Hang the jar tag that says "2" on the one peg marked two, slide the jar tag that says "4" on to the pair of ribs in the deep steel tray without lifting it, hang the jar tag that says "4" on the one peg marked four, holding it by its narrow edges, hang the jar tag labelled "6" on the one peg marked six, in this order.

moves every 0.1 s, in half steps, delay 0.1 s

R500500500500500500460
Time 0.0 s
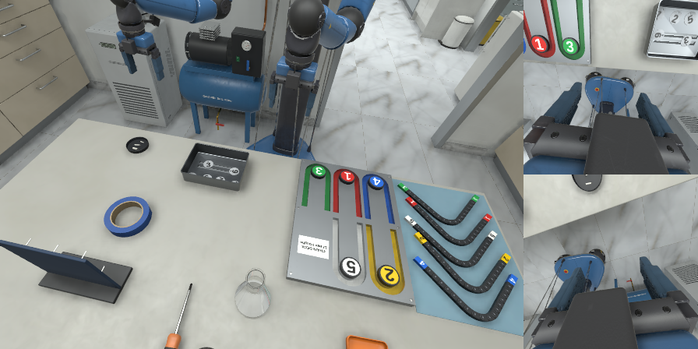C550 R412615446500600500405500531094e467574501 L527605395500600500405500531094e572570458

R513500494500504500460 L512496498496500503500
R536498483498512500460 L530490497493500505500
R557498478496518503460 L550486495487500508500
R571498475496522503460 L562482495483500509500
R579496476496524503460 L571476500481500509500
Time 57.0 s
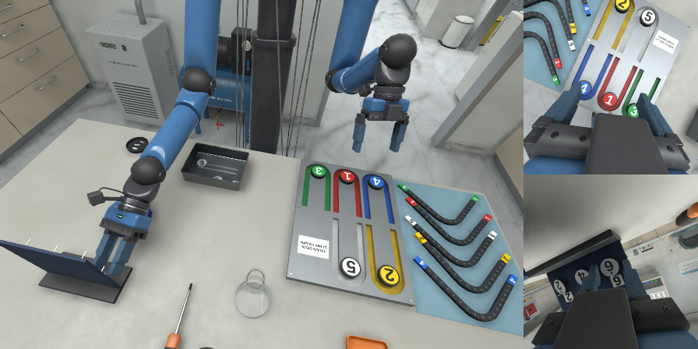C550 R424644294474541412590478463040e460604421 L583613364503590456400500493094e577610452

R509486525
R510476535
R514466544
R518454554
R518448558
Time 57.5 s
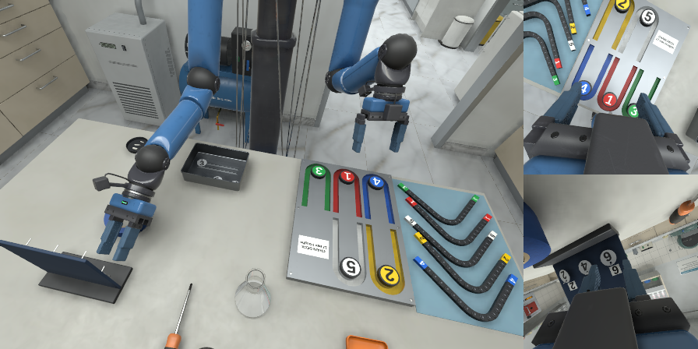C550 R427637303474541413590478463040e464608433 L583613364503590456400500493094e577610452

R518450556
R514458544
R509472529
R505484515
hold
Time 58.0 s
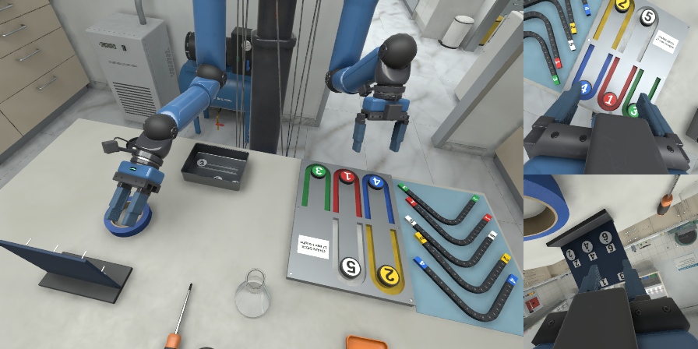C550 R430627315474541413590478463040e466610444 L583613364503590456400500493094e577610452

R500498500
R500500500
hold
hold
hold
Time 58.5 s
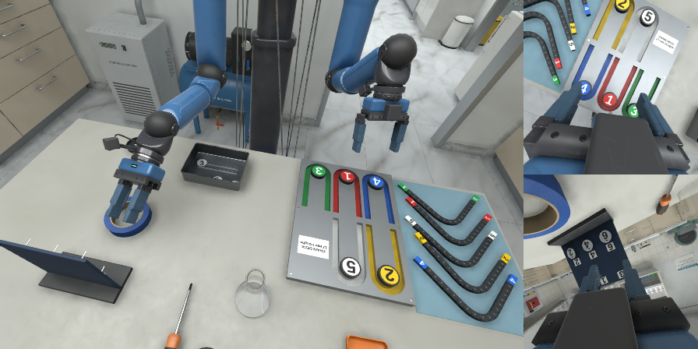C550 R431626316474541412590478463040e466610444 L583613364503590456400500493094e577610452

hold
hold
hold
hold
hold
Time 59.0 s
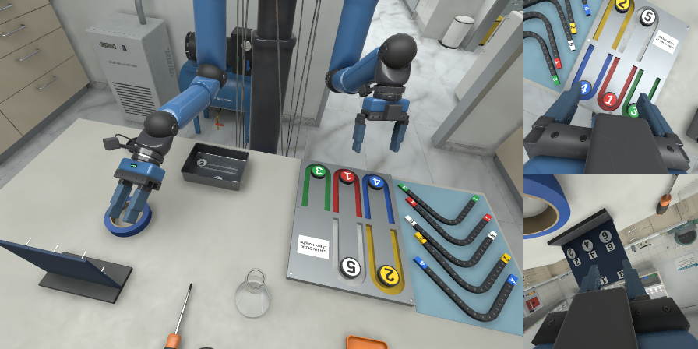C550 R431626316474541413590478463040e466610444 L583613364503590456400500493094e577610452

done
